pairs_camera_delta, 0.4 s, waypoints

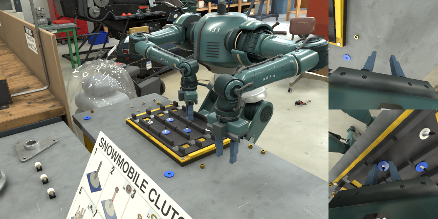R 107 27 1273, 5 92 40, 10 39 -91, 31. L 180 133 879, 5 92 39, 63 28 -72, 39. Base. Camera 585, -5 -91 -40

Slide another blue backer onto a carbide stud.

R: position x=+0 y=+3 z=+1 grip=+15 | L: position x=+0 y=+0 z=+0 | base forward=+0 left=+0 turn_left=+0.0
